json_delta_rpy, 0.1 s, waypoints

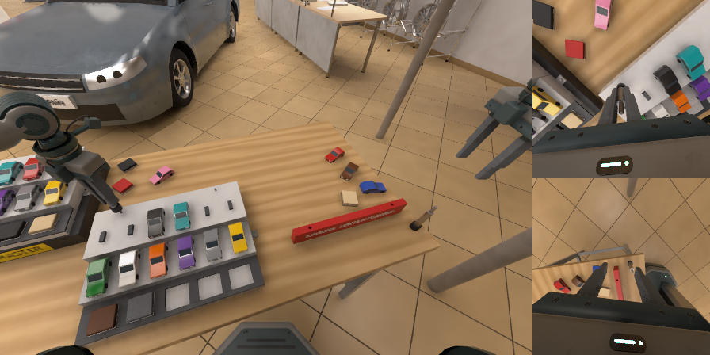R 504 -517 233, 0 1 -100, -100 -1 0, 64. L 468 433 129, 0 0 -100, -26 -97 0, 15. Base. Head 0 48. Camera 133 0 595, 67 0 -74, 0 -100 0

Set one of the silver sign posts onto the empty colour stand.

{"right": {"position": {"x": -0.4, "y": 0.1, "z": 0.2}, "rotation": {"roll": 0.0, "pitch": -0.2, "yaw": 0.2}}, "left": {"position": {"x": 0.0, "y": -2.3, "z": -7.7}, "grip": 0.00}, "head": {"pan": -0.2, "tilt": 0.0}}
